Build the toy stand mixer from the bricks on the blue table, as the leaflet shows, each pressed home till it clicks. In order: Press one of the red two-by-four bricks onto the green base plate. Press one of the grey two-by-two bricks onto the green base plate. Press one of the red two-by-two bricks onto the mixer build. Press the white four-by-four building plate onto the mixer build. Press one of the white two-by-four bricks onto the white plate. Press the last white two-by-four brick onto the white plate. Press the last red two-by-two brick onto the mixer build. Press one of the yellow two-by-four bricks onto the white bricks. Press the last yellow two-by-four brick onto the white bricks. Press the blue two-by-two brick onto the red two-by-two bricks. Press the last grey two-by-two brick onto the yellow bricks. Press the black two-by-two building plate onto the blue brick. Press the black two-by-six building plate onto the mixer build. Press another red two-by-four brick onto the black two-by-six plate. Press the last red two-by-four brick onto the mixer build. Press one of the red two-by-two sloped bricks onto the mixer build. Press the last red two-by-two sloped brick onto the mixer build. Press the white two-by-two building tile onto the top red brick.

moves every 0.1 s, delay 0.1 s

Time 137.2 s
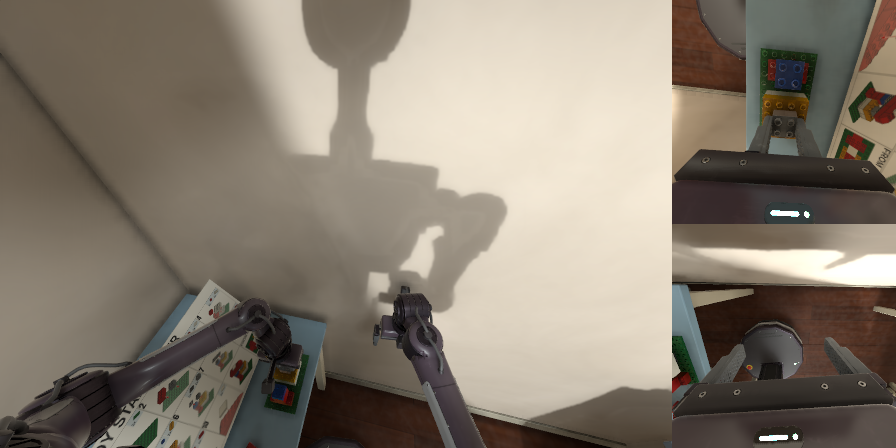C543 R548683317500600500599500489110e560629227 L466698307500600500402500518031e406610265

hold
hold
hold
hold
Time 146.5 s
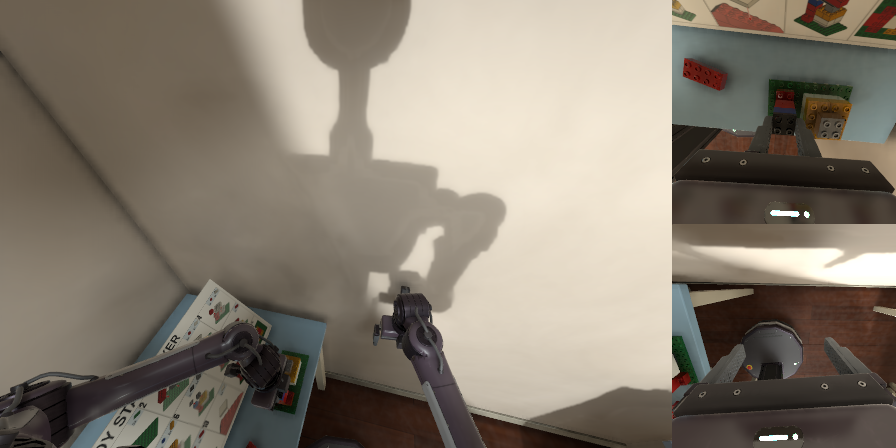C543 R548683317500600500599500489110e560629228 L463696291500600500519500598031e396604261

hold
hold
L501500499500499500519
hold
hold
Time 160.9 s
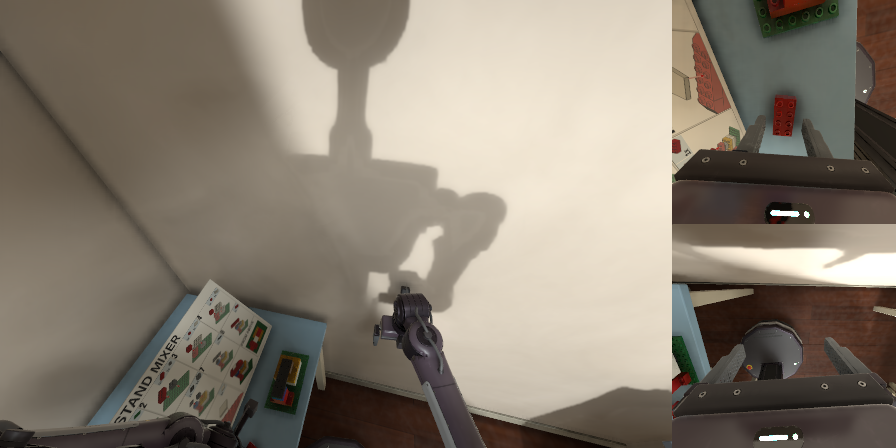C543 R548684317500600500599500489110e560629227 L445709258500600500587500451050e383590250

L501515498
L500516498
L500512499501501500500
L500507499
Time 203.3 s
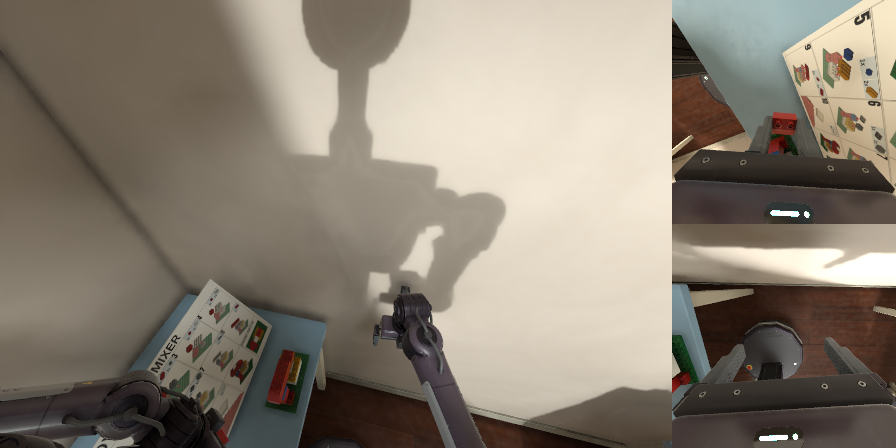C543 R548684317500600500599500489110e560629228 L439677267501600500422500562031e374562252

L535498552499482501500e526536550
L535498553500482501500e530530547
L535498552500482500500e532525542
L534498551500483500500e534520539
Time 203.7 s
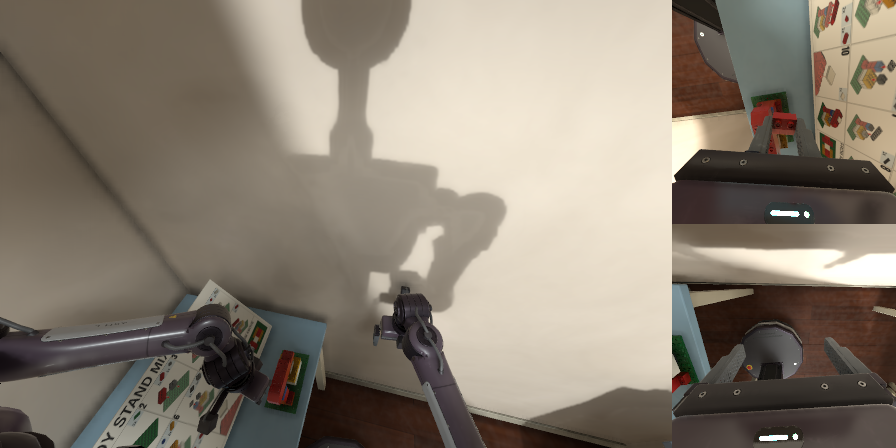C543 R548684317500600500599500489110e560629227 L454677290500600500408500539031e385578272

L530500544500485500500
L524502535500489500500
L515504521501493500500
L508505511
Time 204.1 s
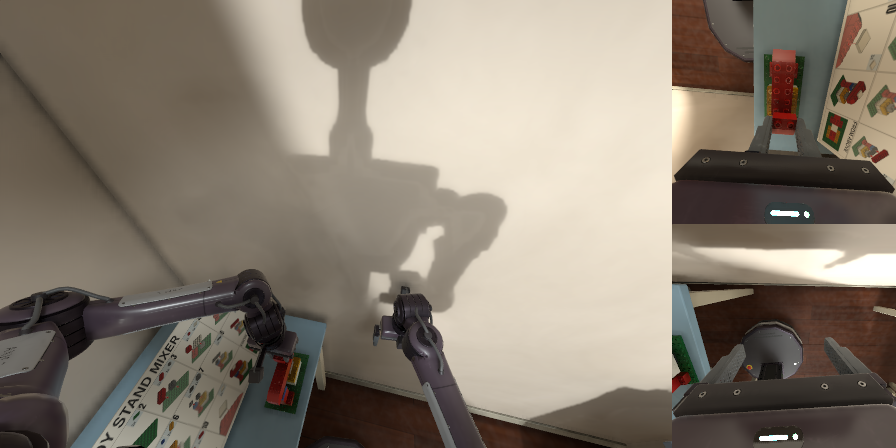C543 R547684317500600500599500489110e560629227 L466677308500600499402500520031e398585286

L503505503
L500503499500500500500
L500501499
hold
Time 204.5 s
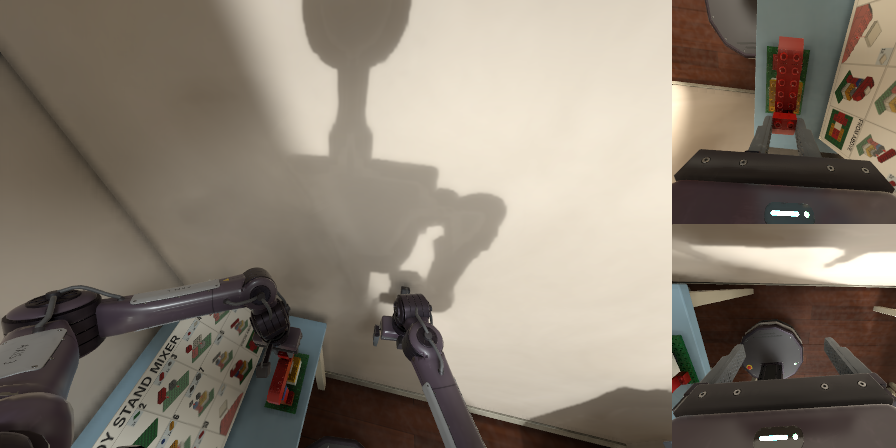C543 R548683317500600500599500489110e560629227 L467679310500600500402500518031e400587287

hold
hold
L500505500
L500510500
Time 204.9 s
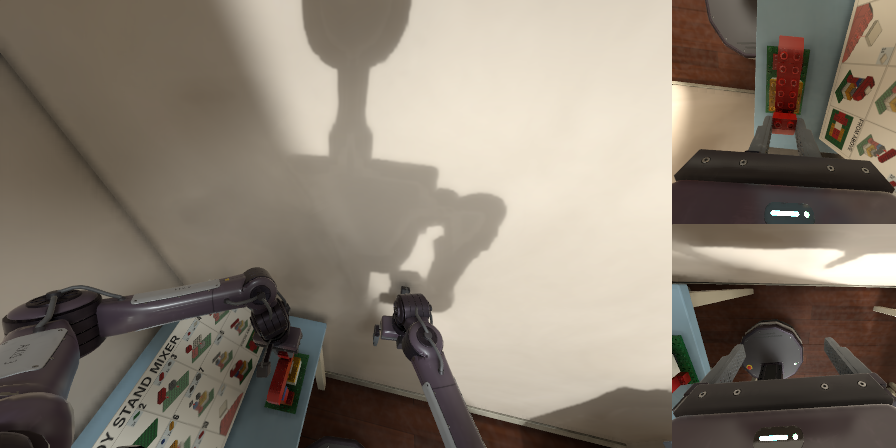C543 R548684317500600500599500489110e560629227 L467680310500600500402500518031e400587287

L500512500
L501511499
L501507498
L500502497
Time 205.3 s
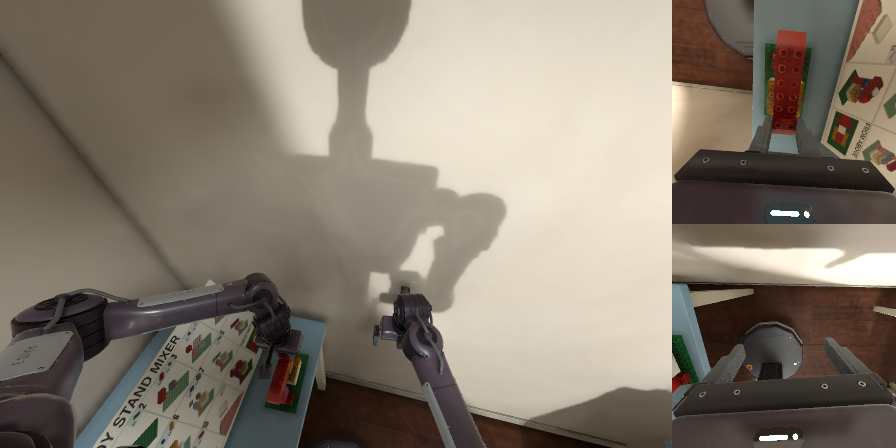C543 R548683317500600500599500489110e560629227 L467685311500600500402500518031e402589287

hold
L500500498
L501503499
L501505499
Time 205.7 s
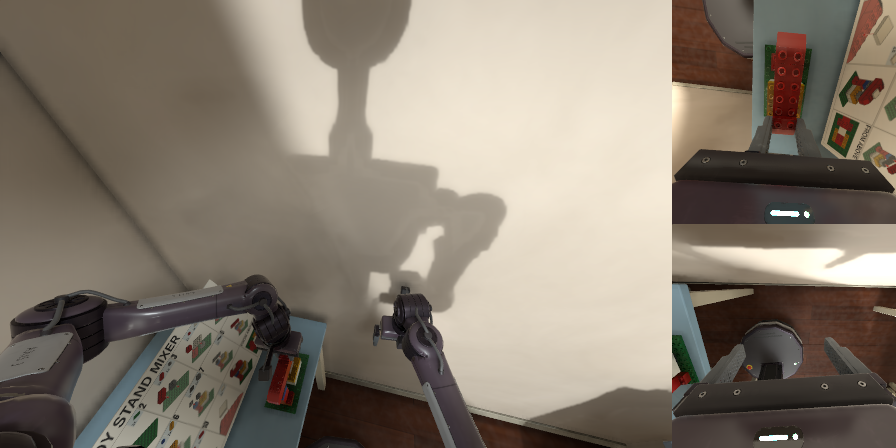C543 R548683317500600500599500489110e560629227 L467685310500600500402500518031e401589287

L501506499
L500508499
L500507499
hold
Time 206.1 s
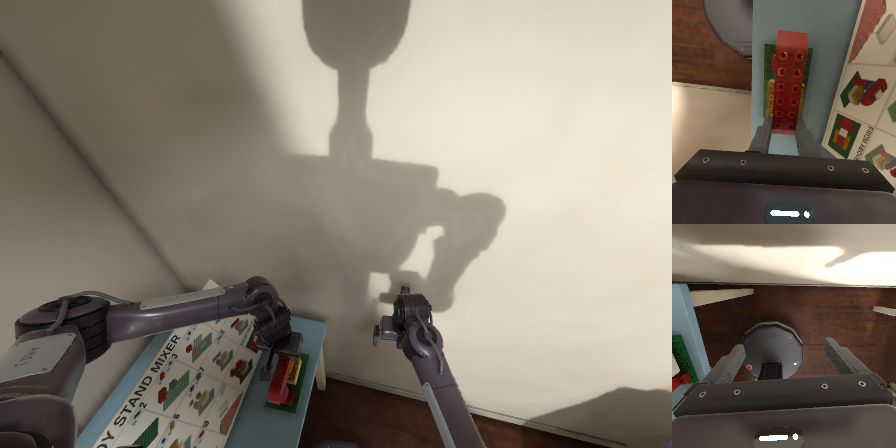C543 R548684317500600500599500489110e560629228 L467687311500600500402500518031e402590287

L500503499
L500501499
hold
hold
hold
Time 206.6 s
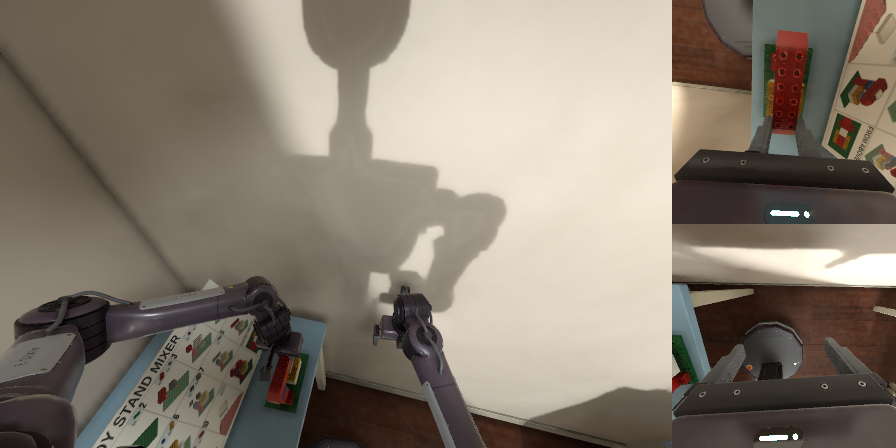C543 R548683317500600500599500489110e560629227 L467687310500600500402500518031e402590287

L500499499
hold
hold
hold
L501499498500500500519
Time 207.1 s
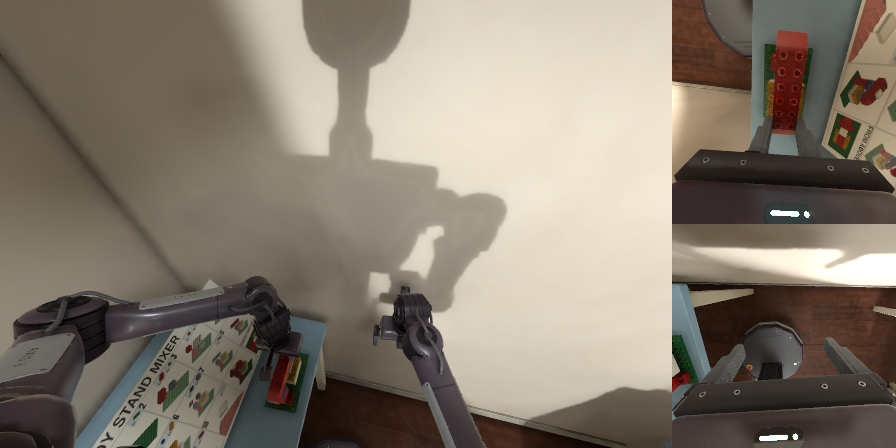C543 R548683317500600500599500489110e560629227 L467687310500600500402500518031e402590286

hold
hold
hold
hold
hold
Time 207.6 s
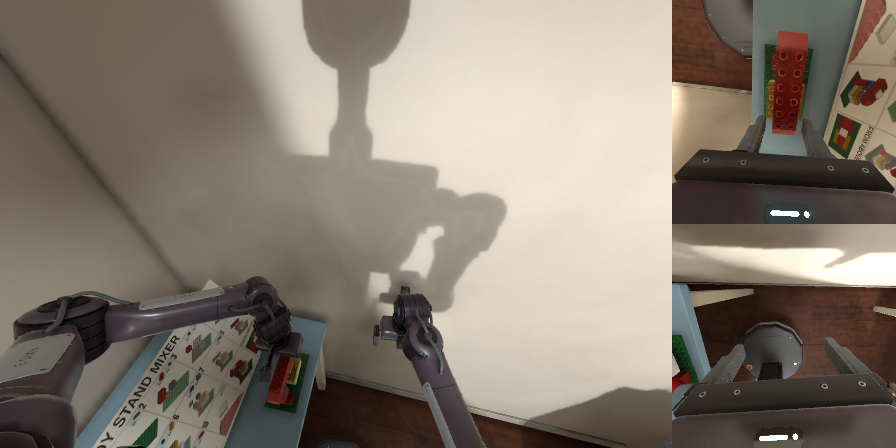C543 R548683317500600500599500489110e560629227 L467687310500600500402500518050e402590287

hold
L500489499
L499477497
L494474485
L486479468500501500500
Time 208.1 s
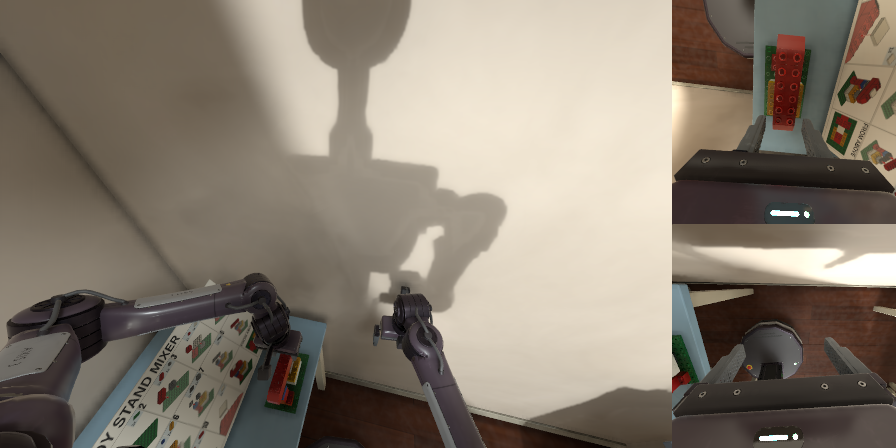C543 R548684317500600500599500489110e560629227 L466682310500600500402500518050e400588286

L478491452500502500500
L472503442500502500500
L471512437500503500500
L472515438500504500500
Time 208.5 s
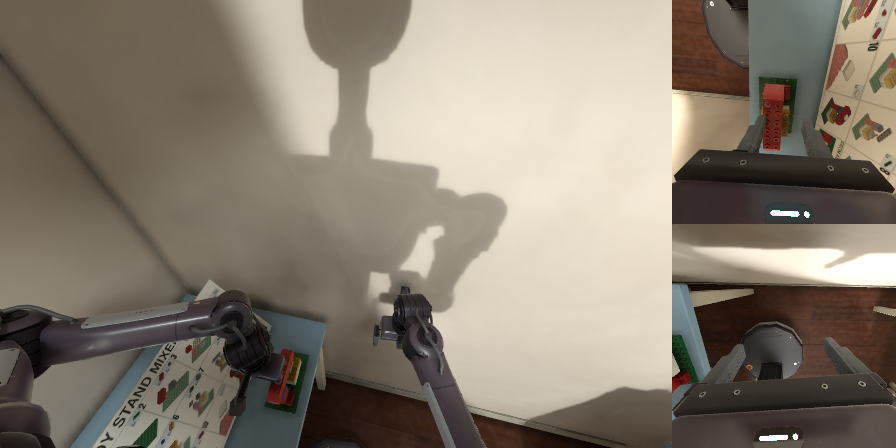C543 R548683317500600500599500489110e560629227 L457678291500600500402500520050e389583276

L472516439500504500500
L472517439500503500500
L473517439500503500500
L473516439500504500500
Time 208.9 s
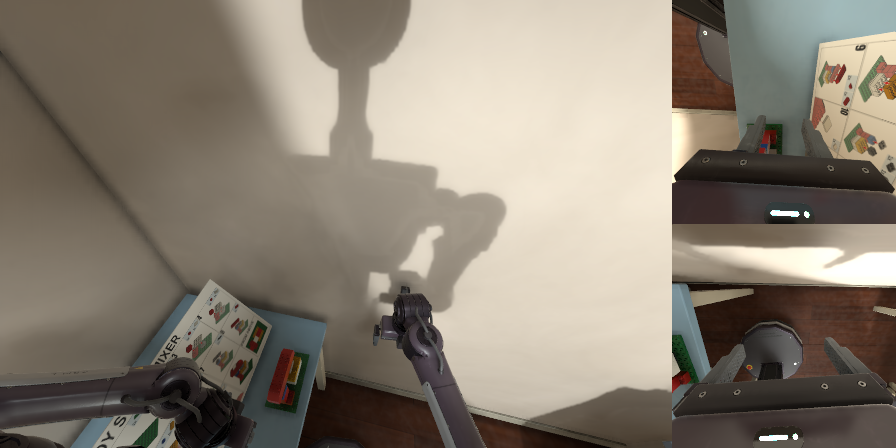C543 R548683317500600500599500489110e560629227 L445685264500600500403500526050e378574259

L471516439500504500500
L471517440501504500500
L471517440501504500500e500505493
L472516440501504500500
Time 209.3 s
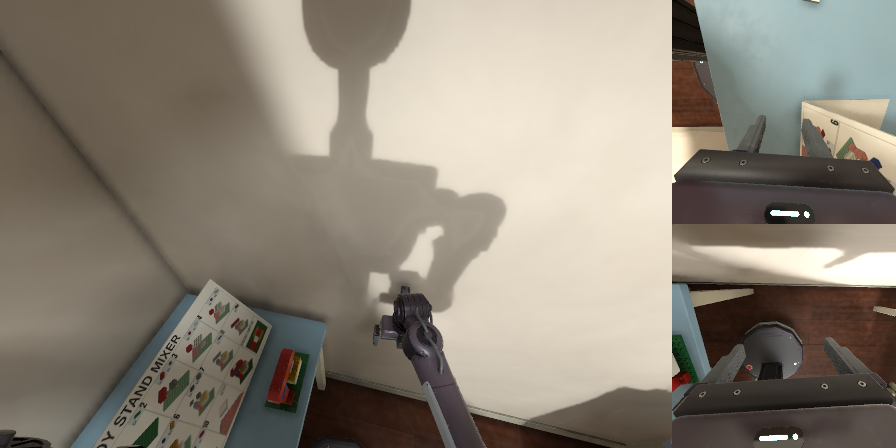C543 R548683317500600500599500489110e560629228 L432693238500600499405500531050e375569250

L472517441501503499500
L472517440500503500500
L475518446
L480518454501501500500
